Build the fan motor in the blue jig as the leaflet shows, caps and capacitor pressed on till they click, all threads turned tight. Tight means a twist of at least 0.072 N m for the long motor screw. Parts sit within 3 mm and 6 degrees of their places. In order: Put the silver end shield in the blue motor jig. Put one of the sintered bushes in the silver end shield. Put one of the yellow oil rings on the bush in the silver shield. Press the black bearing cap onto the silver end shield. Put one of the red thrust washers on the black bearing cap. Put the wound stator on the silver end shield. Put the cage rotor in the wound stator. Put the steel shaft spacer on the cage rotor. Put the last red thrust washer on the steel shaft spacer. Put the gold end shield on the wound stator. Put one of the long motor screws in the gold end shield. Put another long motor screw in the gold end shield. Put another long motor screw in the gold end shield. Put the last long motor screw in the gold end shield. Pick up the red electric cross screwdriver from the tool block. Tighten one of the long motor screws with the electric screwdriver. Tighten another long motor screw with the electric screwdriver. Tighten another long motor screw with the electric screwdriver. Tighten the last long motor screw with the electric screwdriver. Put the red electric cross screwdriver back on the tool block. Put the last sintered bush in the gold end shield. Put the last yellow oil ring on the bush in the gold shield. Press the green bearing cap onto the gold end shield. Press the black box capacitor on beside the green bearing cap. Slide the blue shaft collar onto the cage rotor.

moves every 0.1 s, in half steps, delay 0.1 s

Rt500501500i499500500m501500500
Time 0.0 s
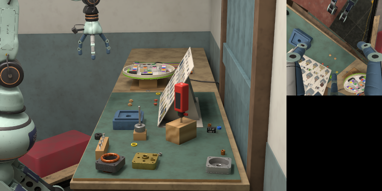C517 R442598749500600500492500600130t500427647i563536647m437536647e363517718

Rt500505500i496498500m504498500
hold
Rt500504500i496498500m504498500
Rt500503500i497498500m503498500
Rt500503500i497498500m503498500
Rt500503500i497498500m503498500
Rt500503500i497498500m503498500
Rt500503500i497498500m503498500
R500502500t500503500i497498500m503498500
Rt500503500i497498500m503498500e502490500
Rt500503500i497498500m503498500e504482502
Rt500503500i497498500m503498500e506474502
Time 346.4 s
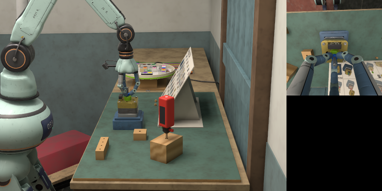C517 R481631699499600501557500582014t500485647i513508647m487508647e421506693

R500488500t500496500i504502500
R500474500
R498460500t500498500i501501500m498501500
R498454500
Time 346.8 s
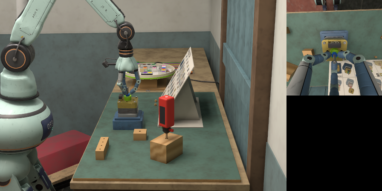C517 R482627699499600501557500582022t500481647i517510647m484509647e418504692

R500462500t500499500
R500478500
R500490500
hold
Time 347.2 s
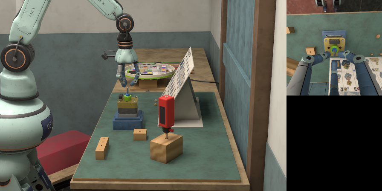C517 R481620699500600501557500582023t500480647i517510646m483510646e414502692

hold
hold
hold
R507492491500496500500t500488500i511506500m489506500
R512484475500490500500t500476500i521512500m479512500
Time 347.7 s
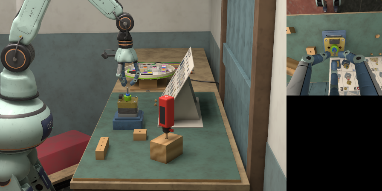C517 R482619698499600500556500583027t500478647i518511647m482511647e414502692

R522478448500484500500t500477500i521512500m479512500
R532474424498478500500m486508500
R542474411498474498500
R542476407500472500500
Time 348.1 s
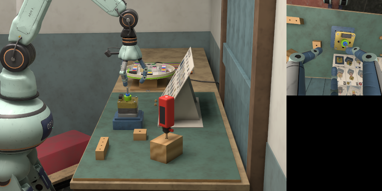C517 R489614683500600500543500590072t500455647i538522647m462522647e416503687

R542476407500472500500
R542478403498472500500
R542480405498472500500
R544480405498470500500
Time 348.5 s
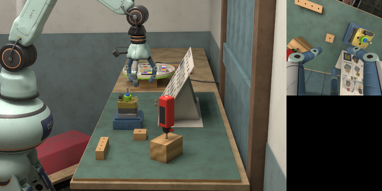C517 R498609663499600501523499597074t500455647i539522647m461522647e422507680

R544482405498472498500
R542484405498472498500
R542484405498472500500
R542486405498472500500
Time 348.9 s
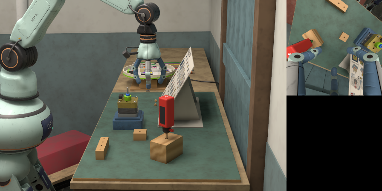C517 R507605642500600500501500600074t500455647i539522647m461522647e430515671

R544488405498472498500
R542490409498474498500
R535494423500478500500
R527498440500482500500
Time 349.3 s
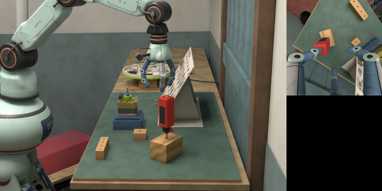C517 R516603623500600501481499598074t500455647i539522647m461522647e439527660

R517502459498488500500
R510506477498492498500
R505504488
hold
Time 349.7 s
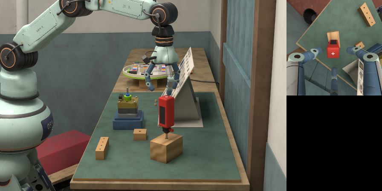C517 R519604617500600500475500597074t500455647i539522647m461522647e442533656

hold
hold
hold
R504516500500502502500
R504534500
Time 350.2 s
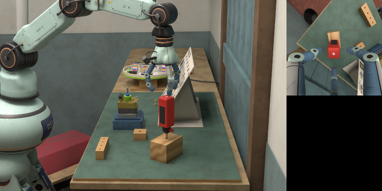C517 R519605617500600500475500597074t500455647i539522647m461522647e442533656

R504554500
R502566500
R500574500
R500574500
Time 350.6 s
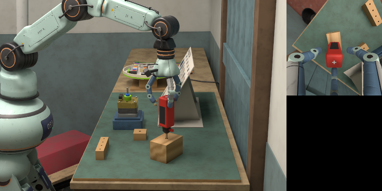C517 R520618617500600500476500597074t500455647i539522647m461522647e444537655

R500570500
R500564500
R500548500
R500530500
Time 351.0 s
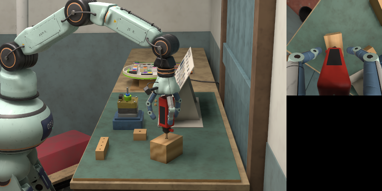C517 R520632617500600500476500597074t500455647i539522647m461522647e447541654

R500514500
hold
hold
Rt500505500i496498500m504498500
hold
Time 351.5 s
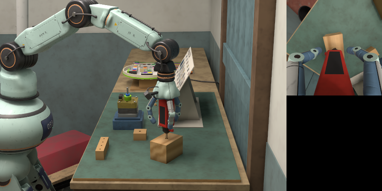C517 R520634617500600500476500597073t500456647i539522647m462522647e447542654

Rt500505500i496498500m504497500
Rt500505500i496498500m504497500
Rt500505500i496498500m504497500
Rt500505500i496497500m505498500
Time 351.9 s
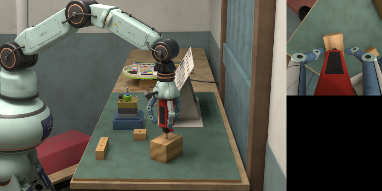C517 R520634617500600500476500597061t500463647i534520647m467519647e447542654

Rt500506500i496497500m505498500
Rt500505500i496497500m505498500
Rt500506500i495498500m505497500
Rt500506500i495498500m504497500
